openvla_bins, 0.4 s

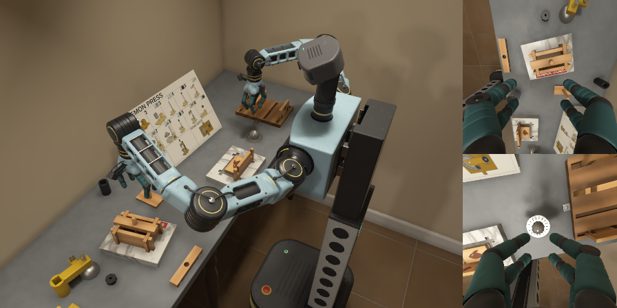R 97 -209 1644, 2 75 67, 68 -50 54, 28, tips 19 -22 131, 19 22 131, -19 22 131, -19 -22 131. L -279 95 1140, 2 74 67, -87 -32 37, 70, tips 19 43 131, 19 -43 131, -19 -43 131, -19 43 131. Base. Camera 1113, -1 -74 -67

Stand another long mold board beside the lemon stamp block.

142 87 173 129 200 193 64 128 128 128 128 128 128 128 128 128 128 128 128 128 128 128 128 128 128 158 128 128 128 128 128 128 128 128 128 128 128 128 128 128 128
